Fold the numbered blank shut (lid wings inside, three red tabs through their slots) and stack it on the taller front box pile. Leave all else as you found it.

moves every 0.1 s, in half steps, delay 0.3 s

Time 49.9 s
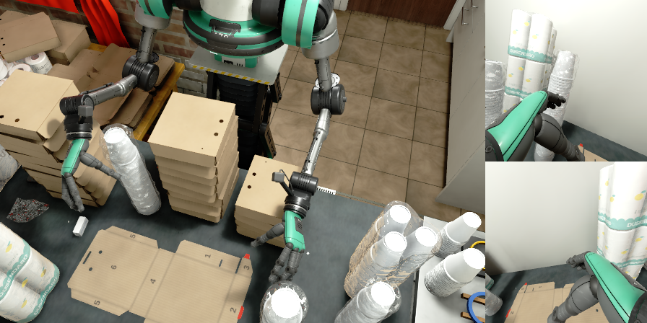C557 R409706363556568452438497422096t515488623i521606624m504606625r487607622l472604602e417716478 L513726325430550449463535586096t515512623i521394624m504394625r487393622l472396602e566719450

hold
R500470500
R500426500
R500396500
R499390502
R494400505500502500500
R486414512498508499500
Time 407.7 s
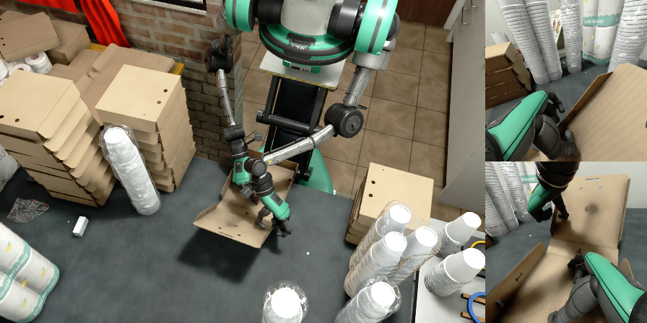C557 R514795413558578478466499406067t516490622i515600625m506544574r490540566l479539560e476749529 L521776364479588457410500543022t516479606i517427607m507457574r490460566l478461559e579734441

hold
Ri498492501
hold
hold
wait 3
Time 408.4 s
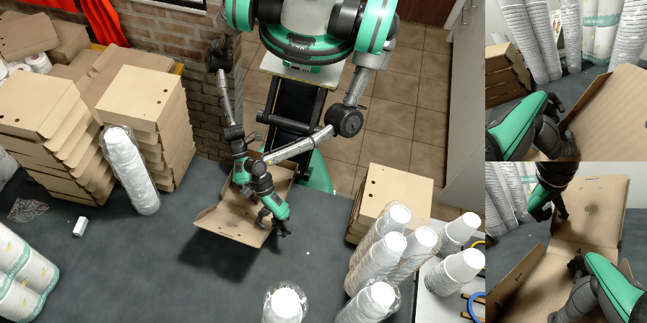C557 R514795413558578478466499406067t516489622i515599625m506544574r490540566l479539560e476749529 L521776364479588457410500543022t516479606i517427607m507457574r490460566l478461559e579734441

hold
hold
hold
Rt495503501
hold
hold
hold
hold
Rt495504500
Rt495503500
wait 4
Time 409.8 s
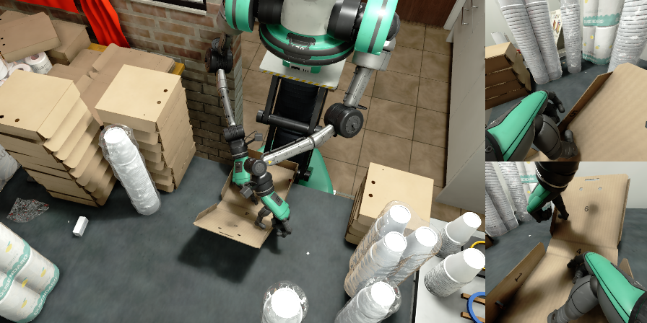C557 R514795413558578478466499406067t516489622i515599625m506544574r490540566l479539560e476749529 L521776364479588457410500543022t516479606i517427607m507457574r490460566l478461559e579734441

hold
hold
Rt496503500
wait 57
Rt495503500
L504496505
L516482529
L528472546500504500500t500503500i499497500
L531474545500516500500
L526480532502528501500t500503500i499497500
L520486517502534501500t500503501i500497500
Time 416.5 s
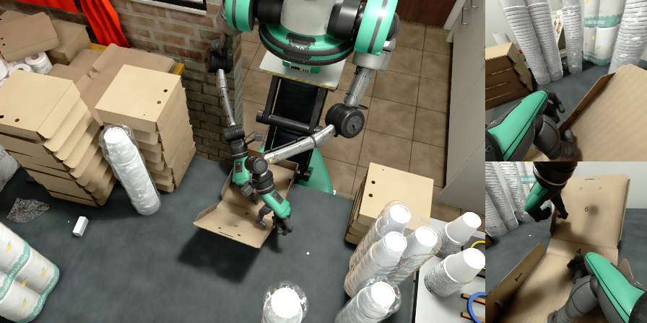C557 R514795413558578478466499406067t516489622i515599625m506544574r490540566l479539560e476749529 L523773368479588457410500544022t516479606i517427607m507457574r490460566l478461559e585737443

L514490505500534500500t499504502i499496502
L512492501499536502500t499505504i499496504e562500493
L512492501500536503500t499503502i499498502
L513492499502536501500t499505506i499496506
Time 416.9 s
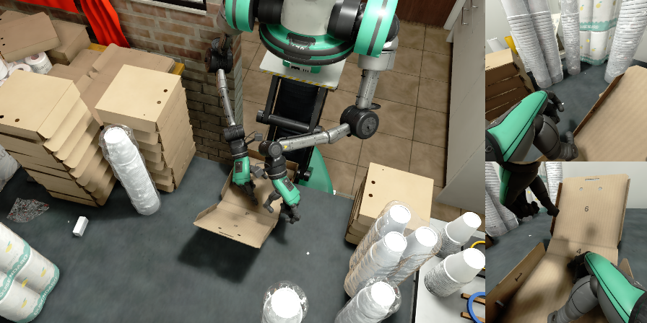C557 R514795413558578478466499406067t516489622i515599625m506544574r490540566l479539560e476749529 L528769374471588462421500561028t516483607i516423607m507457574r490460566l478461559e598741445

L513492499500536500500i500496505
L513492499499536502500t500504507i500495508
L513492499500536503500t500502503i500498504
L513490499500536503500t500504507i500496507
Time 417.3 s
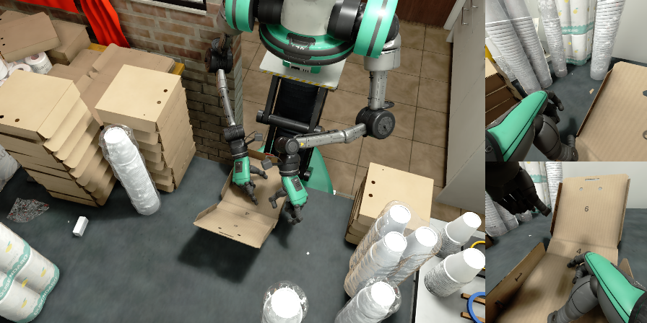C557 R514795413558578478466499406067t516489622i515599625m506544574r490540566l479539560e476749529 L530767375462588471439499579036t515489612i515418613m507457574r490460566l478461559e611740444

L513490499499536502500t500503504i500498503e555478493
L511492498499536502500t500505506i500497505e552474491
L511492498502536501500t500502503i500498503
L510492500502536501500t500504503i500494503
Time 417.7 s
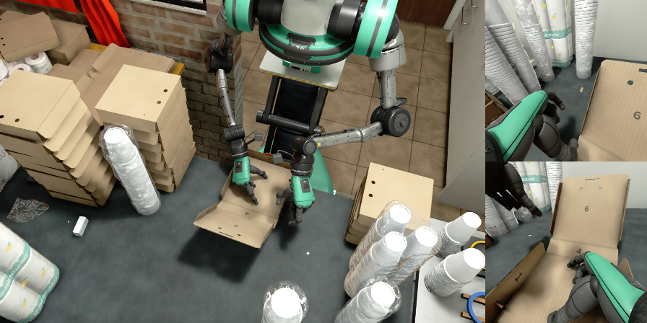C557 R514795413558578478466499406067t516489622i515599625m506544574r490540566l479539560e476749529 L532765376455587482462499593044t515493619i515412622m507457574r490460566l478461559e622737443

L511490498499536502500t502502501i501498501
L511492498499536502500t502507501i500495500
L511492498500536503500t499504500i500498500
L511490498502536501500t499507500i500494500
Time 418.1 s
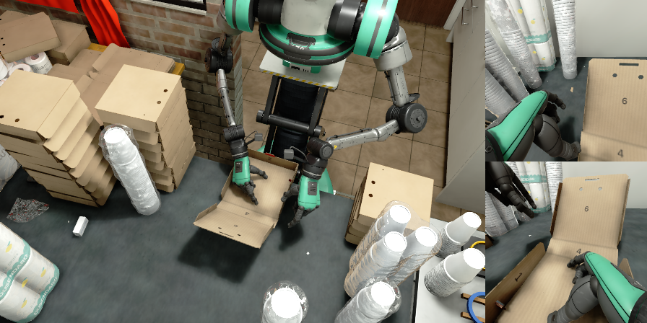C557 R514795413558578478466499406067t516489622i515599625m506544574r490540566l479539560e476749529 L534763377452587495488499599051t515497624i515407625m507457574r490460566l478461559e632731442

L511490498500534500500t499503500i500497500
L510492500499534502500t500506499i500495499
L508494499500536503500t500503500
L504494491502536501500t500506499i500494499
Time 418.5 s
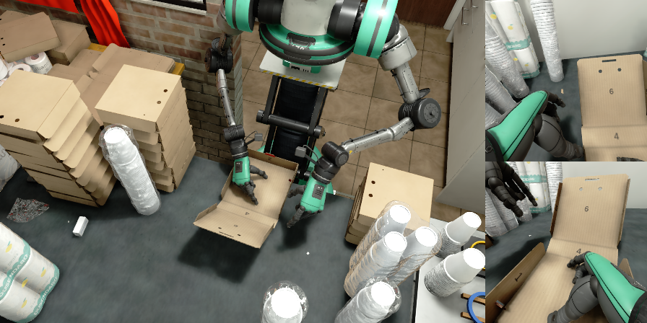C557 R514795413558578478466499406067t516489622i515599625m506544574r490540566l479539560e476749529 L536761377451587508514499599060t515504624i515402626m507457574r490460566l478461559e638725440

L497498478500534500500t500501500i500498500
L487504463499524502500t500503499i500497499
L477510451500514503500
L465516437500506500500e439504465
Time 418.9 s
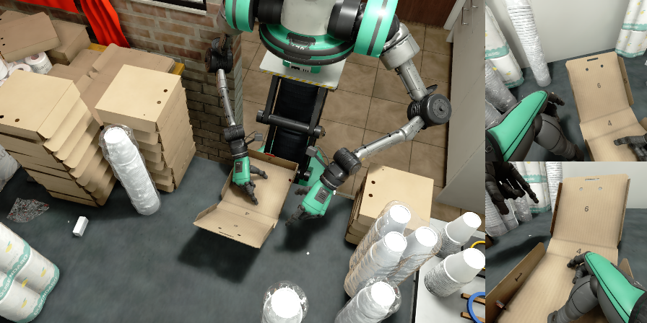C557 R514795413558578478466499406067t516489622i515599625m506544574r490540566l479539560e476749529 L538760377455587520539499592069t515510624i515396624m507457574r490460566l478461559e640720436

L455518432
L451518439500500500500
L449516455l501500500
L447512474
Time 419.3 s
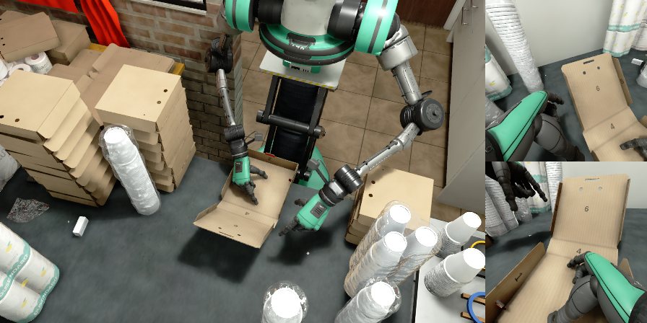C557 R514795413558578478466499406067t516489622i515599625m506544574r490540566l479539560e476749529 L532762366456587524548500588071t515512623i515395624m507457574r490460566l478461559e628721430

L453508490
L472504497
hold
hold
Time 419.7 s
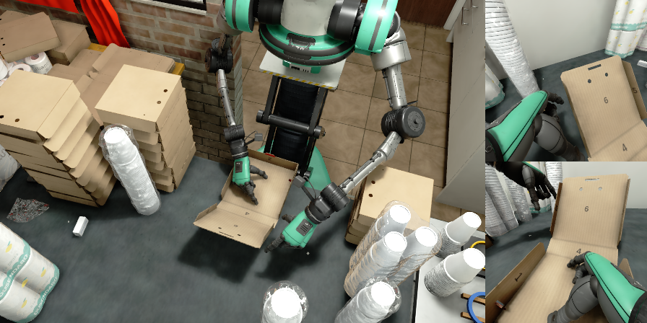C557 R514795413558578478466499406067t516489622i515599625m506544574r490540566l479539560e476749529 L522765358456586525548500588072t515512623i515395623m507457574r490460566l479461559e615721426

hold
hold
hold
hold
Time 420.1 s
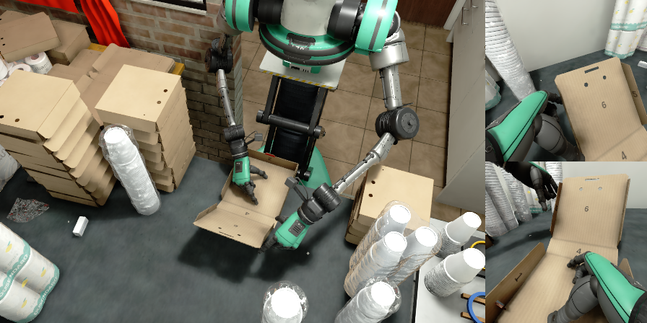C557 R514795413558578478466499406067t516489622i515599625m506544574r490540566l479539560e476749529 L520765358456586524548500588072t515512623i515395623m507457574r490460566l479461559e614722426

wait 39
L500494510500502500500
L502486521
L505480526498502499500
L508476526
L508474526i501500500
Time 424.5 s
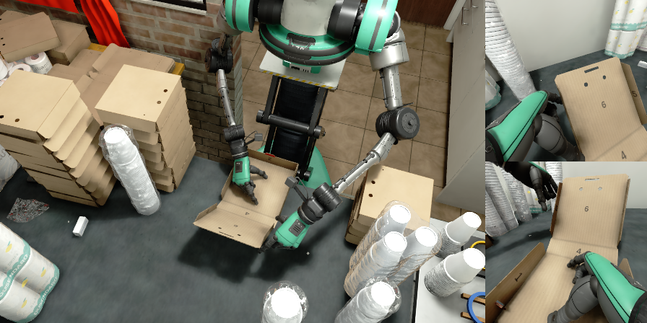C557 R514795413558578478466499406067t516489622i515599625m506544574r490540566l479539560e476749529 L520764359456586524548500588072t515512623i515395623m507457574r490460566l479461559e616722426

L508474526
L510478527
L510480527
L511480526
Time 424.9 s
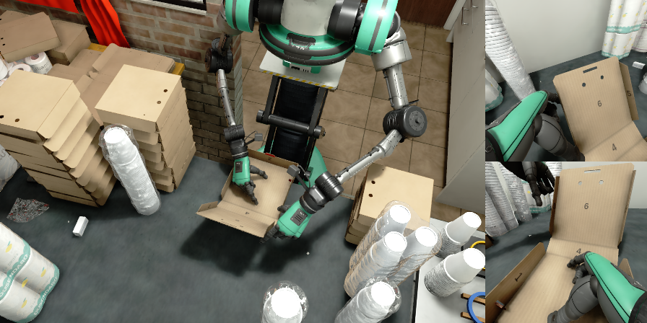C557 R514795413558578478466499406067t516489622i515599625m506544574r490540566l479539560e476749529 L521759365457587523548501587072t515512623i515395623m507457574r490460566l479461559e622721428

R502520504 L510480527
R501520496 L513476532
R498520486 L515474533
R497520478i498494501 L512480524
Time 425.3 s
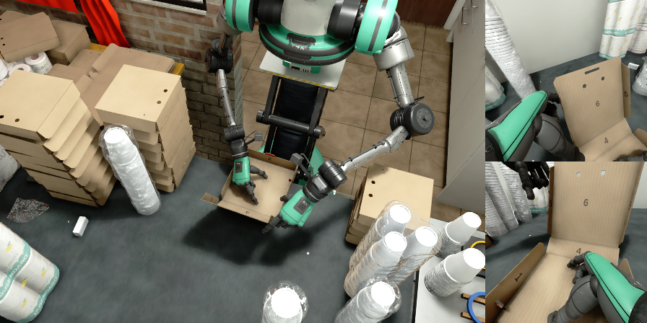C557 R514795413558578478466499406067t516489622i515599625m506544574r490540566l479539560e476749529 L524754371456587523548501587072t515512623i515395623m507457574r490460566l479461559e627720429

R493522472 L508488513503502500500
R491522471 L505492506
R490522470i497502499 L504492505
R490522470i497503499 L504496505e510490500
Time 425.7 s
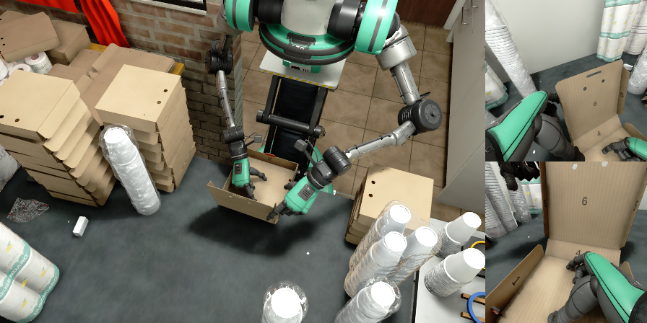C557 R513794409558578477466498406063t515490622i516591627m506544574r490540566l479539560e476749525 L526750378456587523549501587072t515512623i515395623m507457574r490460566l479461559e632719431

R489522467i497504499 L504498505500500500500
R488522466 L505498504
R488522466i496504499 L506502502
R488522466i496506498
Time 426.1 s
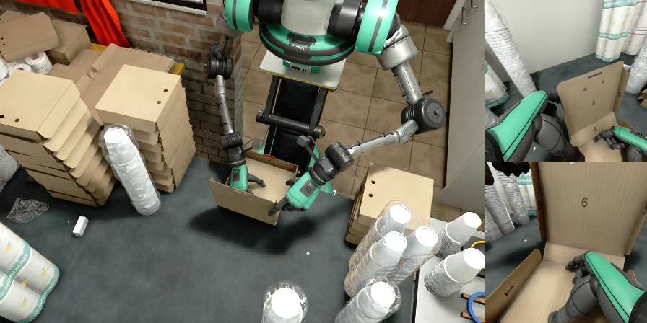C557 R511794403558578478466498406063t515490622i516592627m506544574r490540566l479539560e475749518 L527748380457587524549500587072t515512623i515394623m507457574r490460566l479461559e634718431

R488522466i495508498 L499506494
R486522465i495510497 L499506492
R487522468i495510498 L498506493
R490522480i495511497
